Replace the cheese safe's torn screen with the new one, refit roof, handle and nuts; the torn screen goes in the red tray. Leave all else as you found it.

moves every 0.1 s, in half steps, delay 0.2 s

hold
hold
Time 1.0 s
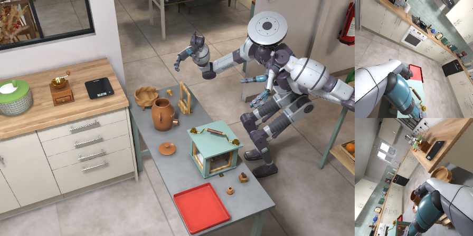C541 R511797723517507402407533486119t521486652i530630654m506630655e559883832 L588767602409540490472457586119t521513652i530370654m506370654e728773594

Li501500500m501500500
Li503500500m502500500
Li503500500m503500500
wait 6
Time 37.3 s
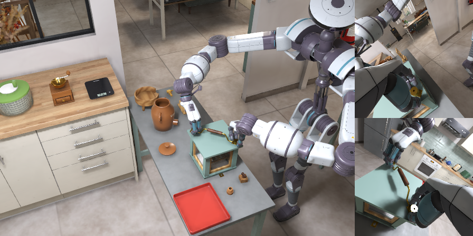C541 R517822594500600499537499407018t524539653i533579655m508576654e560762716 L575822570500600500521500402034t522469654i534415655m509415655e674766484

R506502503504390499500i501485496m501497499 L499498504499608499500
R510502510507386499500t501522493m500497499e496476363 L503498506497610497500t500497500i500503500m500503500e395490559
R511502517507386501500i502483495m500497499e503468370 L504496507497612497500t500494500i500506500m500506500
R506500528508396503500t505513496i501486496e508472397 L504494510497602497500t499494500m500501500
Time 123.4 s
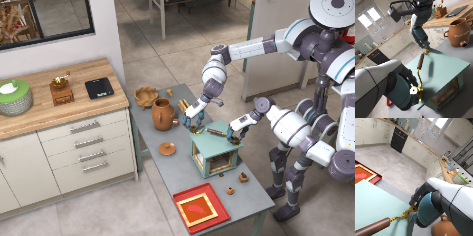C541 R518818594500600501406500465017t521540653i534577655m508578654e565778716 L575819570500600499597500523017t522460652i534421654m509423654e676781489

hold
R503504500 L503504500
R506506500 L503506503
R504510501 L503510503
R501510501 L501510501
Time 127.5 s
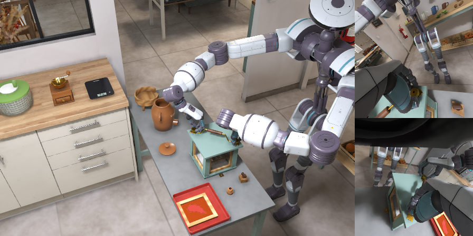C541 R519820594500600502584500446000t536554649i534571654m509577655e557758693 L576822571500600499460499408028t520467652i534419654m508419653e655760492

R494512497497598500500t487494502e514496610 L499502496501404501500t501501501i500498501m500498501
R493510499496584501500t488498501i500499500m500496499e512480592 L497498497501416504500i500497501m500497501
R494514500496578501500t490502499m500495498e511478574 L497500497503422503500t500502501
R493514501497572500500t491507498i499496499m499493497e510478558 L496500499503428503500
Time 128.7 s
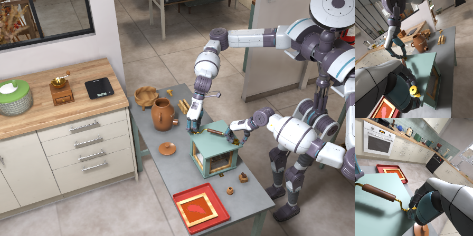C541 R519820593501600500442501419007t529546652i533568653m508579656e561756726 L577823571502600499594498466034t521469653i534415655m509415654e684771483

R493510507501578501500t497504499m500494498e512574452 L497500503497424503500t500490500i500502500m500505500
R494510508503548503500t499500500i500499500m499498500 L497500500497454503500t500497500i500499500m499500500
Rt500499500i500499500m499499500 Lt500497500m500499499
R497508508503504503500t499499500i499500500m499500500 L500500500497500500500t501498499i499504499m500503499
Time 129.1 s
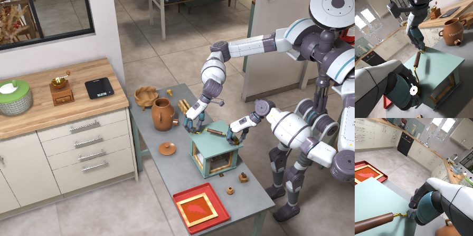C541 R519820592501600499408501460009t529546652i533569653m509581656e564774719 L576822571501600500598499520022t521462653i534419655m509420655e678780488

R496508510501482501500t499499500i500501500m500500499 L499500501497522500500t501489497i499509498m500508498
R496508510503446500500t499498500i500501500m500500499e503480542 L499500501499556499500t502486495i499511497m499509497
R496506510501424499500t498495500i500504500m500504499e501464550 L499498501500578500500t502484495i499511497m499508497
R497502508499422499500t494489500i500513500m501507499e498454541 L500498500503580500500t502482494m500508497
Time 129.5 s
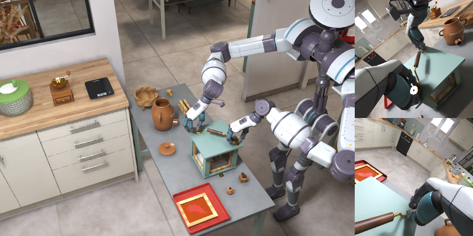C541 R519821593500600500412500452012t530544652i534571654m508582656e564774719 L576822571501600498599499511019t521460653i534420655m509422654e678781488

R497502506499426499500t491486500i500516500e490436527 L500498500503576500500t502480494i498511497m500509497
R497502506499428499500i499513500m501501499e486424511 L499498501503572500500e503460486
R496500504499432499500t497496501i500504501m500498500e489450497 L500498503503568500500
R494496503499436499500t499501501i500499501m500497500 L500498503501566499500
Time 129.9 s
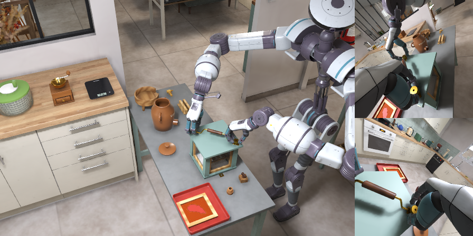C541 R519821594500600501453501412035t523532652i534585654m509589655e563764726 L576822570500600498589499454017t521459652i534421654m509423654e684772483

R500502503500436497500 L500498503501566499500
R500502503500434497500i500498500 L501498501501568499500
R499502501500428497500 L501498501501572499500e453500515
R499502501500422497500 L503500503500578497500e439490518
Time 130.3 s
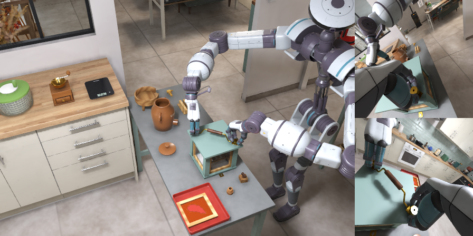C541 R518821594500600500508500400035t521531653i534586655m509586655e561760721 L575822570499600499549499413017t521459652i534421654m508423654e679768483

R500500500501414499500 L503500503500586497500
R501500501503404500500e486498390 L503500503499596499500e412500539
R501502501504396499500 L503500503497604497500
R500498500504390499500e492480361 L504500504497610497500
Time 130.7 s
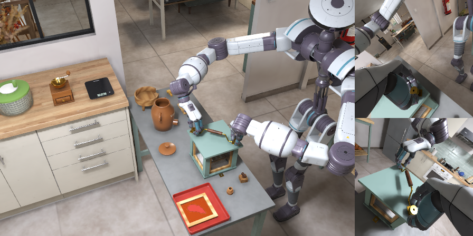C541 R518821594500600499567499425034t521531653i534585655m509586655e558762704 L575822570498600500487500401017t520460653i534422654m508423654e664767489

R503502500504388499500t500504500i500496500m500496500 L504500504497612497500e399492557
R503500500506390500500t500507500i500493500m500493500 L506500503497612497500
R503496500506412500500i500495500m500495500e508474402 L506500503496588496500t502490497i499505499m500504498e430480546
R506498500506452500500t500505500i500494500m500495500 L506500503494546497500t499500500i500501500m500499500
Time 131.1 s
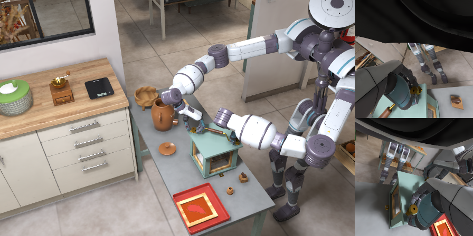C541 R518821593501600498599499488029t521533653i534583655m509582654e557759683 L575822571499600502424500434017t520460653i534422654m508424654e649767498

R504496504t500505500i500499500m500495500e502482482 Lt499500500i500499500e486478506
R503498503504502501500t500505498i499497499m500498499e499484499 L506500500497500500500t499500500e497476497
R501498501501530501500t501515496i499495498m500496498e496494524 L503500497497470500500i500498500m500498500e517486483
R503504503501572501500t502521493i499491497m499492496 L503502497499426499500t500499499i500498500m500498500
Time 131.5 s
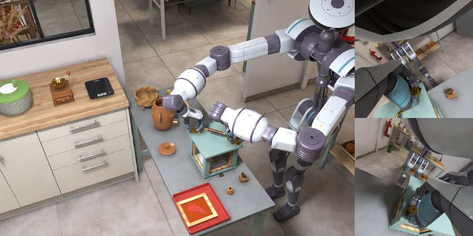C541 R518821593501600500598499519021t521536654i534578655m509577655e558755670 L575822571500600501408500460021t520464654i534422654m508423654e639763503

R503502503500600500500t503523492i499491497 L503500497500400500500t501503499i500495500m500495500
R504502504499608499500i498491497m499491496 L504500496500394500500t502505499i500494500m500494500
R506500503499606499500t504522493e502522633 L504498496500394500500t502506500i500496500
R506500503497606500500 L503498497501392501500t501503500m501497500
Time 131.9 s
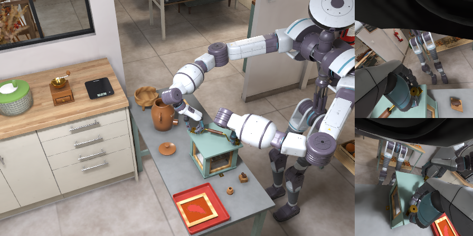C541 R518821594500600501589500455017t520539653i534577654m508576654e557758689 L575823571500600499451499413029t520467653i534417654m508418654e653764494

R506500503497602500500m500492497 L503498497501396501500m501498501
R507500501497592500500e515492603 L503498497501408504500e584488462
R506500500496582501500 L503498497501418504500
R506500500496576501500 L503498497503424503500t500500501
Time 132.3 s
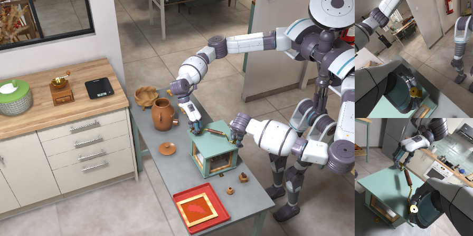C541 R518821594501600502534501406017t519538653i533577654m509576654e559758714 L575823571501600498524498403034t521470653i534415654m509415655e672763484

R506500500497568500500e508474551 L503500500501432501500
R506500500497562500500 L503500500500436503500e537524495
R507500499499562501500e507490527 L501500499500438503500e535556504
R507500499500564500500e510528518 L504502499500436503500e528574514
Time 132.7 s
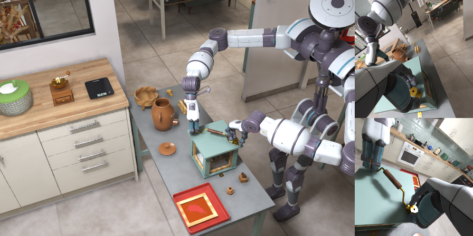C541 R518821594501600501488501401017t519539653i533577654m509577654e560754723 L576822571501600499565498424034t521470653i534415654m509415655e679761481

R506500497500566500500e513558507 L500502497499432501500m499500500e517574520
R506500497500566503500t507521493m499490495e516576496 L499502499499430501500t500499500i500499500m499500500
R504500496500574503500e517594477 L499500499499424501500t500495500i500503500m500504500
R504498496500586503500e519608453 L501500499497414500500t500492500i500507500m500508500
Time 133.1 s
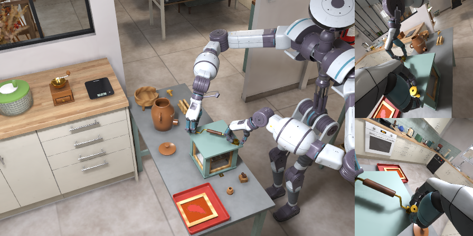C541 R518821594501600500438501421017t519540653i533577654m508577654e563762726 L576822571501600500595499470034t521470654i534415654m509415655e685777485

R503498497500582503500t503513496i499494498m500494498 L501500499497418500500t500494500i500510500m500505500
R501498496501552501500t500502500i500498500m500499500 L500500497497448503500t500495500i499500501m500500499
R501498496501520501500t499499500i500499500m500501500 L501500499497478503500t500495500i499497500m500499499
R503498497501506501500i500501500 Lt500493498i499503499m500505499
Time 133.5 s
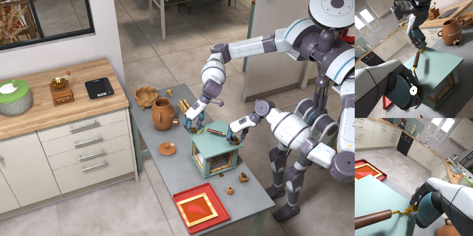C541 R518821594501600499407501463019t520539653i533578654m508578654e565778718 L576822571501600500598499521021t521462654i534421655m509419655e678785490

Rt500500499m500501500 Lt501486495i499510497m499510497
Rt500499500i500501500m500501500 L499500499t502479493i498515496m499513496
Rt500496500i500504500m500503500
Rt501493501i500506500m501506500 Lt501479493
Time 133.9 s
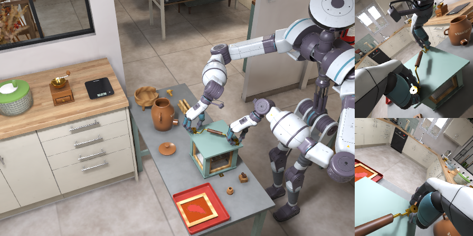C541 R519821594500600500406500465022t519538652i533580654m508580654e565778717 L576822571500600499597500524018t522460653i534421654m509422654e677786491

Rm501506500
Rt501497500i500502500m501503500
Rt501499500
R500500500500496500500m500499500 L500500497500504500500
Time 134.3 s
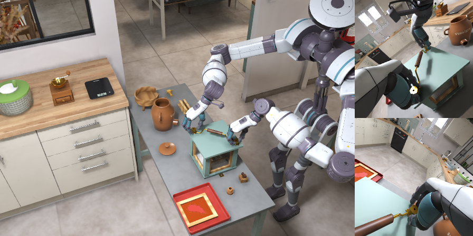C541 R519821594500600500406500465034t520531653i533585654m509586654e565778717 L576822571500600499597500524017t522460653i534421654m509423654e677786491

R500500500500478500500 L500500497499520499500
R500500500500446500500 L501500499499552499500
R500500503500424500500e500462548 L500500497501578499500
R500500503499420499500e491436542 L500498497503582500500
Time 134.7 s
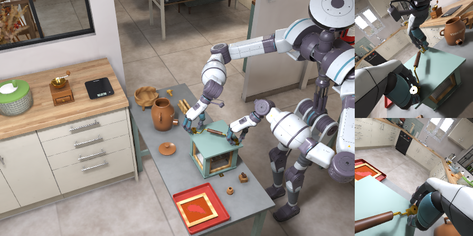C541 R519821593500600500411500454034t521531653i533585654m509585654e565777718 L576822571501600498599499513017t522460653i534422654m509423654e678785490

R499500501499424499500e484418530 L500498497503576500500
R499502501499428499500e482416513 L501498499503572500500e507460484
R497500503497430497500e486438500 L500498500503570500500e492444483
R496498501497434497500e490470487 L500498500501568499500e477436486
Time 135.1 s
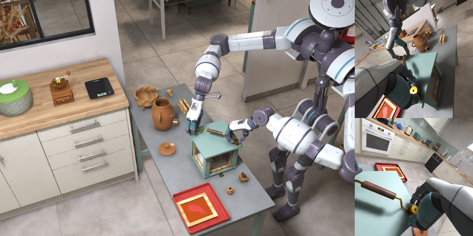C541 R519822594499600501458501409034t521531653i533585654m509585654e562761726 L576822571500600498586499450017t521460653i534422654m508422654e685774484

R499498501497436497500 L500498500501566499500
R499498501500434497500 L500498500501568499500e465486507
R499500499500428497500 L500498500501572499500
R499500499499422499500 L500498500500576497500
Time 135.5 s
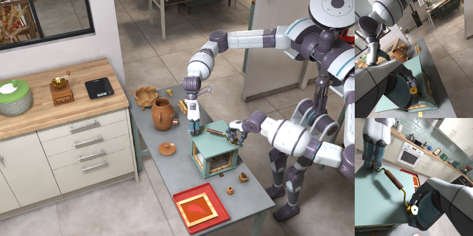C541 R518821594500600500500500400034t521531653i533585654m509585654e561757724 L576823571500600498556499417017t521460653i534422654m508422654e681766482

R499502499501414499500e486512415 L500498500500584497500
R499498499501404499500 L500498503500596497500
R499498499501396499500e486490373 L500498503499604499500e404500548
R501500499503392500500 L501498501499608499500
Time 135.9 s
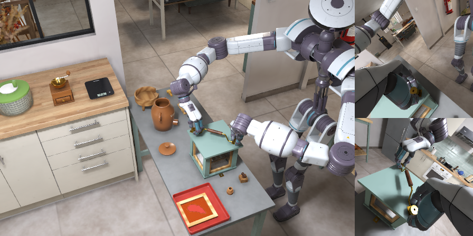C541 R518821594500600499558499418034t521531653i533585654m509585654e559762710 L575822570499600500498500400017t520460653i533422654m508422654e669767487

R501498499503390500500t500503500i500498500m500498500e499474360 L503498503499610499500e402488558
R501500499506390500500t500507500i500494500m500494500 L501498504496610499500
R501496499506408500500t500509500i500491500m500492500e508470397 L501498504496590499500t501487497i499505499m500505498e428480546
R506498500504448501500t500504500i500496500m501497501 L503498503496550499500t500498500i500501500m500501500e459476524
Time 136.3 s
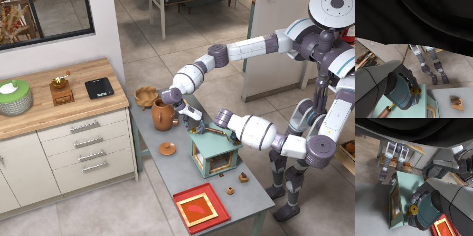C541 R518821594501600498599499486030t521532653i533584654m508582654e557759684 L575822570499600502426500433017t520461653i533423654m508423654e649767497

R503496503504482501500t500499500m500496500e502482479 L504498501496518499500t499500500i500499500m500499500e483476508
R501498501503500500500t501504499i500498500m500499500 L503498503497500500500m500498500e496478499
R501500501501526501500t502514497i499494499m500496498e496492518 L501500501497472500500t500499499i500498500e514486486
R501502501501568501500t502516495i499493498m500495497 L501502499497430500500i500498500m500498500
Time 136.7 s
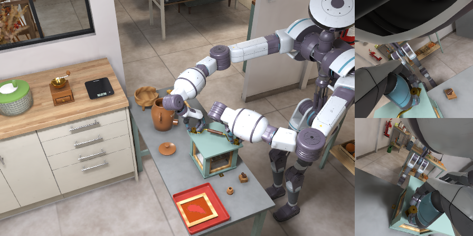C541 R518821594501600500598499518022t521535654i534578655m509577655e558754670 L575822571500600501408501460022t521465654i533422654m508422654e639762503

R503500503500598500500t502517496 L503500497499402501500t500502499i500495500m500495500
R504502504499608499500t503517495i499492497m499494498 L504500496500392503500t501506499i500494500m500494500
R504500504497608500500t503521494i499491497m499493498 L503500497500392503500
R506500503499606501500t504523493i498490497m500492497e508510636 L503500497501392501500t501503500
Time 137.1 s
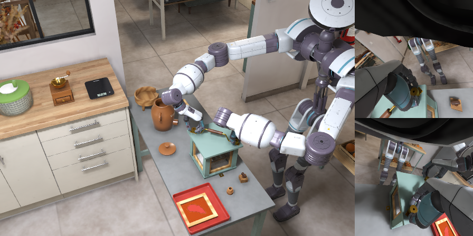C541 R518821594500600501590500457018t520538653i534577654m509576653e557757688 L575822571500600499449499414029t520467653i533417654m508417654e652764494

R504500501497602500500 L503500497503396503500
R504500501494590500500t505523493e512492606 L503498497501408504500m501499500
R507500501494582500500 L501498499501418504500
R507500501497576500500 L500498500503424503500e557482475
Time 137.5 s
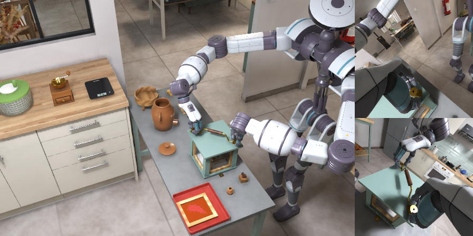C541 R518821594500600501537501407018t520538653i533577654m509576653e559757713 L576822571501600498522498402034t521470653i533415654m509415654e671764485

R506500500497568500500 L500498500503430503500
R506500500497562500500 L501498499500436503500e541520493
R507500499499562501500 L503500500500438503500e537554503
R507500499499562501500e508512520 L503500500500436503500e531568511
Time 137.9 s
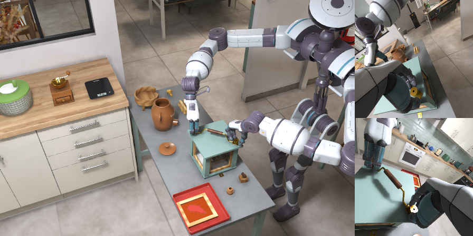C541 R518821594501600500485500401018t520539653i533577654m509577654e560752724 L576822571502600499568498426034t521470653i533415654m509415654e680763482

R507500499500562500500e513554513 L501500499500434503500m499500500e521574518
R506500497500564500500t506521493m499490496e514572500 L499500499499434504500
R504500496500570503500e516586485 L500502500497430503500t500498500i500502500m500502500
R504498496500582503500e519606462 L500498500499418501500t500494500i500506500m500506500
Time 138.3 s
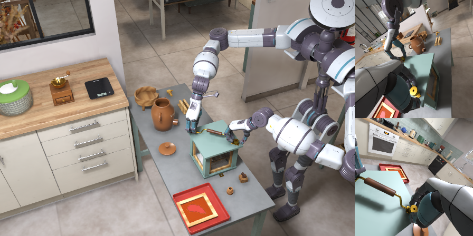C541 R518821594501600500446501416018t519539653i533577654m509577654e562756727 L576822571502600500592498461034t521470653i533415654m509415654e685775484

R504498496500588503500t504516495i499491497m500493497e513590445 L500498503499412501500t500491500i500509500m500509500
R503498497500562503500t501505499i500497499m500498499 L499498501497440503500t500491500i500505500m500504500e460542531
R501498496501526501500t499499500i500499500m500501500 L499500499497474503500t500501500i500500499m500500499
R503498497501504501500i499501500 L501500499499494501500t501495498i499502498m500502498
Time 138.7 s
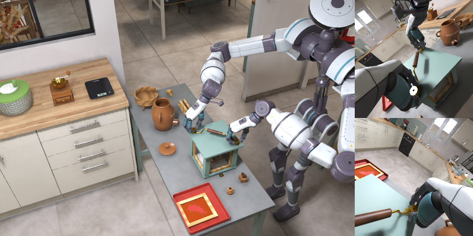C541 R518821594501600499409500459018t521539653i534578654m508577654e565775720 L576822571501600500598499518022t521463653i534420655m509420655e679783489

R503498497501490501500t500500499m500501500 L503500500497510500500t502487495i499507497m500506497
R503500497501458501500t500499500i500501500m500501500 L500500500499542499500t501491497i499506499m500504499
R501500499500428500500t500497500i500503500m500503500e500466545 L500500500500572500500t500495499i499505499m500502499
R501500501499418499500t501493500i500505500m501506500e494444545 L501498499501582501500t500493498i499505499m500502499
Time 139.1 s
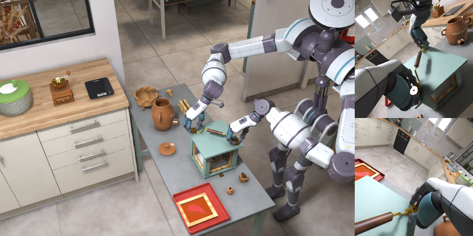C541 R519821594500600500409500458022t520537653i533580655m508580654e565776718 L576822571501600498599499516019t522460652i534420654m509422653e678786491

R500500503499424499500t501494500m501507500e487426532 L501498499503576500500t501490497i499507498m500504499
R500500503499430499500i500503500m501505500e483418517 L500498500503572500500t501488497i499508498m500505498
R497498503497432497500t501499500m500501500e486432503 L500498500503570500500t501486495i498510497m500507497e494448483
R496496504497434497500m500499500e490458490 L500498500501566499500t501484495i498510497m500507497e480430483
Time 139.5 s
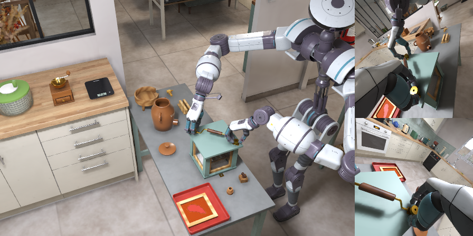C541 R519822594499600501453501412034t521531653i533584655m509587654e562761726 L576822571500600498588499453019t522460652i534421654m509422653e685776484

R497498503497434497500 L500498500501564499500e473444493
R499500501500434497500 L501498501501564499500
R499502501500430497500 L501498501501570499500
R499498499500426497500 L501498501501576499500
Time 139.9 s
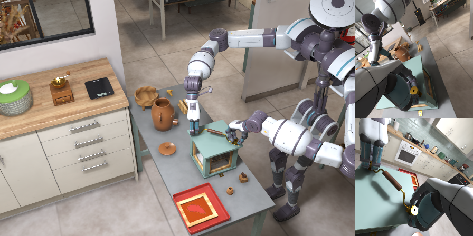C541 R518821594500600500502500400034t521531653i533585655m509586654e561757722 L576822570499600498555499417018t521460652i533421654m509422653e680766483

R499498499501420499500e486512424 L501498501500580497500
R500500500501408499500 L501498501500592497500
R500498500501398499500e485496380 L503500503499602499500e405502543
R501500499501392499500 L501500504497606497500
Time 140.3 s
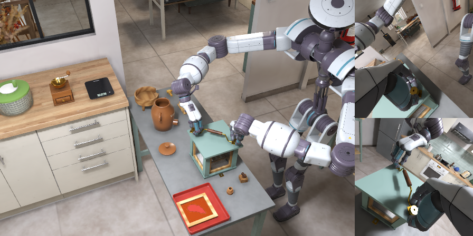C541 R518821594500600499559499419035t521531653i533586655m509586654e558761707 L575822570499600500496500400018t520460652i533421654m509422653e667768488

R501498499503390500500i500498500m500499500e496478360 L503498503497610497500e398490556
R501498499504390501500t500504500i500495500m500496500 L504500504497612497500
R501494499504396501500t500507501i500492500m500493501 L504500504496604499500t502487496i499506498m500504498e416484555
R504498501506432500500t500510500i500495500m501496501 L506500503496568499500t501496499i500502500m500501500e446478534
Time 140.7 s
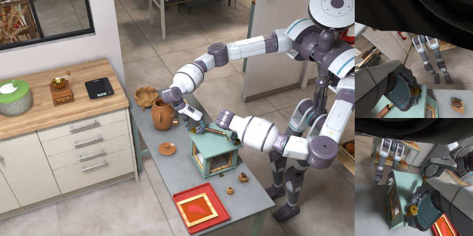C541 R518821593500600498599499488031t521531653i533583655m508582653e557757680 L575822571499600502425500434018t521461652i533422654m509423653e646767499

R504498501506470500500t500504500i500495500m500496500 L504498501496530499500t499500500i500499500m500499500
R503496503504494501500t500500499i500499500m500499500 L504498501496506499500t499500500e490480501
R503498500501512501500t501508497i500495498m500496498 L503500500497488500500i500499500m500498500e503480492
R500498500501552501500t502518495i499492497m500493497e493506547 L501500499497448500500t500499499i500498500
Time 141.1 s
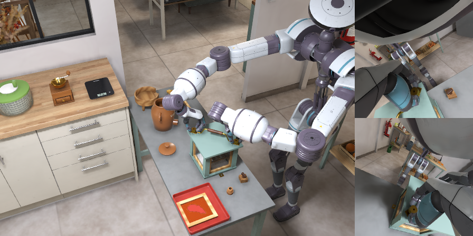C541 R518821594501600500598499519022t521535653i533577655m509578654e558756670 L575822571500600501408501461022t521465653i533421654m509423652e639763503

R501500501501590501500t502524493i498490497m499490496 L503500497497410500500t500501499i500496500m500496500
R503500503500604500500t502522494i498490497e494522619 L504500496500394500500i500497500
R503498503497606500500i498489497 L503498497501392501500m500498500
R504500501497606500500e506516634 L503498497501392501500
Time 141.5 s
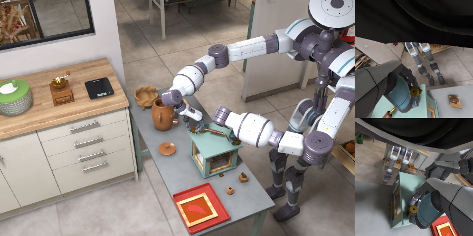C541 R518821594500600501596500473017t521538653i533576654m509576653e557757679 L575822571500600499435499424025t520465652i533419654m509420653e646763498

R504500501497606500500t503522493 L503500497501394501500m500499500
R504500501496596501500t504522493e515490615 L503500497501404504500t501502501i500498500m500498501
R504500501494584500500e512474595 L503500497501416504500t501503502i500498501m500497502
R504500501494578500500 L501498499503422503500i500498501
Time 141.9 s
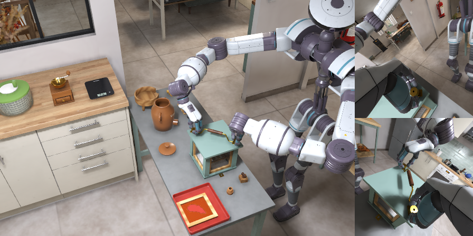C541 R518821594500600502549502413017t520538653i533575654m508576653e558760706 L575822571501600498508498400027t520466651i533418654m509418653e665764487

R504500501497572500500 L503502500501428501500m500498501
R504500501497564500500 L503498500500434503500e542512489
R506500500499562501500 L501498501500438503500t500501500e537540500
R506500500500562500500e507498521 L501500501500438503500e531562509
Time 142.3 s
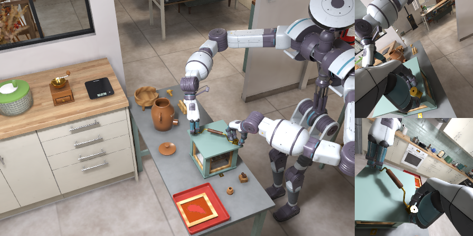C541 R518821594501600501495501400017t519538653i533576654m508576654e560754722 L576822571501600499560498420033t521469653i534415655m509415654e678762482

R506500500500562500500e511536514 L501500499500436503500e524574516
R504500499499564501500e511564506 L500504497499434501500e511568520
R504500499500566503500t506521493e514578492 L500500500499432501500t501498500i500502500m500501500
R504498499500576503500e517598472 L500498503497422503500t501494500i500505500m500505500
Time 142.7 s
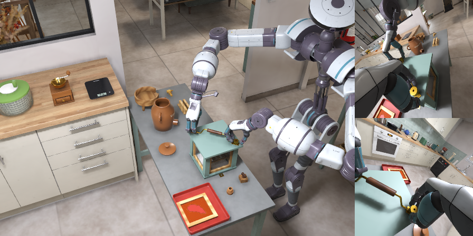C541 R518821594501600500445500416017t519539653i533576654m508577654e562758727 L576823571501600500592498462034t521469653i534415655m509415655e685777484

R503500497501590501500t506520494e516600448 L500498503497412503500t500491500i500506500m500509500
R503498497501574501500t502509497i499495498m500495498 L500500500499428501500t500495500i500506500m500505500
R503498497503540503500t499500500i500499500m500500501 L500500497497460500500t500496500i500499500m500500499
R503498497503514503500t498499500i500499500m500501500 L501500499497484500500t500499499i500501499m500502499
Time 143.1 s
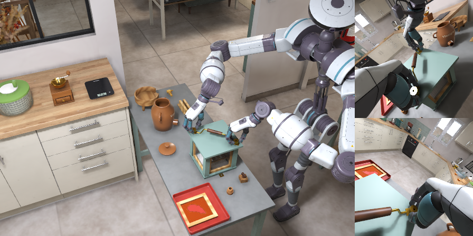C541 R518821594501600499410501455017t521539652i534577655m508577654e565774721 L576822571501600500599499513022t521463653i534420655m509420655e681783488

Rt499500500i500501500m500501500 Lt501490497i499505498m500506498
R503500500t500500499m500501499 Lt502482494i499511497m500510497
Rt500499500i500501500m500501500 Lt502478493i498513497m499511496
Rt500494500i500505499m500505499
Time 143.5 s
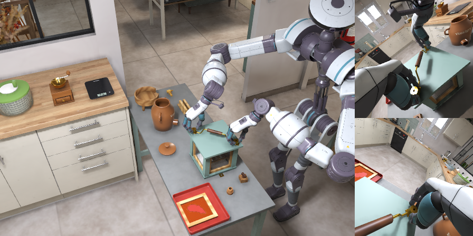C541 R518821594500600500406500465021t519537653i534578655m508579655e565776717 L576822571501600499597499525019t522461653i534421654m509422654e677787491

Rt501494501i500508500m500507500
Rt502496501i500506500m501505500
hold
R500500500500498500500 L501500499500504500500
R500500500500492500500 L501500499500508500500
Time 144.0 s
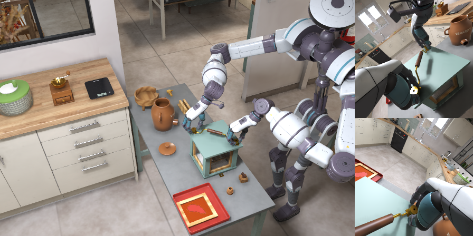C541 R519821594500600500406500465033t520531653i534585655m508586654e565776717 L576822571501600499597500525017t521460653i534422655m508423654e677787491

R501500501500468500500 L500500500500532500500
R501500501499436499500e501472544 L500500500499564499500
R499500501499418499500t500499500e497452548 L501500499500582500500
R499500501499420499500e490432535 L501500499503580500500
